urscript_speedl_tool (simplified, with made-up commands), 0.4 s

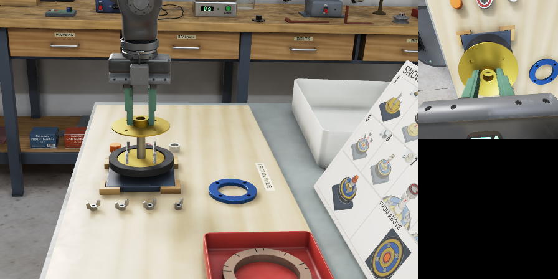R -118 362 1009, 0 100 0, 100 0 8, 29. Base. Camera 500, 1 37 93, 100 -4 0

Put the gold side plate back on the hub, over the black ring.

speedl(in_tool([0.001, 0.000, 0.013, 0.00, 0.00, -0.01]), a=5)
rq_move(210)
set_base([0.000, 0.000, 0.000])
